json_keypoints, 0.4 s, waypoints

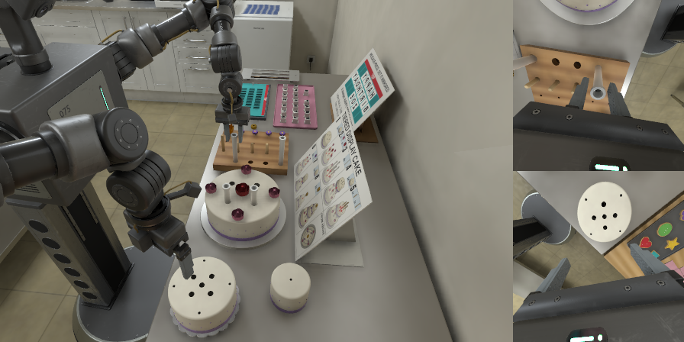R 432 -282 1044, 0 0 -100, 91 -42 0, 110. L 435 281 937, 0 0 -100, -100 0 0, 36. Base. Camera 670 -595 1579, -13 74 -66, 98 17 0
{"right": {"points": [432.4, -281.9, 1164.0, 373.4, -254.4, 1044.1, 491.2, -309.5, 1044.0]}, "left": {"points": [435.2, 281.3, 1056.9, 407.2, 281.2, 937.0, 462.7, 281.3, 936.9]}, "base": [0.0, 0.0, 0.000]}

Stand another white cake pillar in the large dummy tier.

{"right": {"points": [432.3, -281.8, 1164.0, 373.4, -254.2, 1044.1, 491.1, -309.4, 1044.0]}, "left": {"points": [434.6, 282.1, 1057.4, 408.3, 281.9, 937.4, 460.8, 282.0, 937.4]}, "base": [0.1, 0.0, 0.000]}
